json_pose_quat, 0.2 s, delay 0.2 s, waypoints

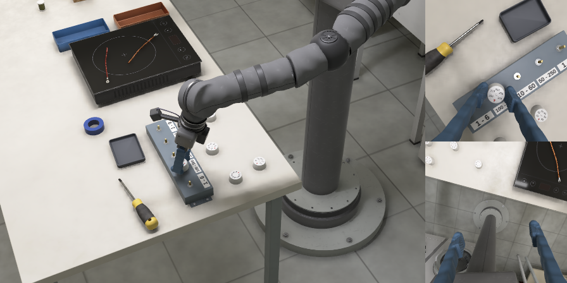R 327 -94 345, 0 0 -100, 11 -99 0, 124. L 740 107 64, 12 -24 -96, -87 -50 1, 33. Camera 1427 1086 1327, -45 -55 -71, -75 66 -4
{"right": {"position": [0.327, -0.094, 0.345], "rotation": [0.001, -0.998, -0.057, 0.000], "gripper": 0.124}, "left": {"position": [0.740, 0.107, 0.064], "rotation": [0.072, 0.858, -0.496, 0.114], "gripper": 0.033}}

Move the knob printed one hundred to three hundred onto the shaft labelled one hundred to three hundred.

{"left": {"position": [0.740, 0.107, 0.056], "rotation": [0.073, 0.852, -0.505, 0.113], "gripper": 0.000}}
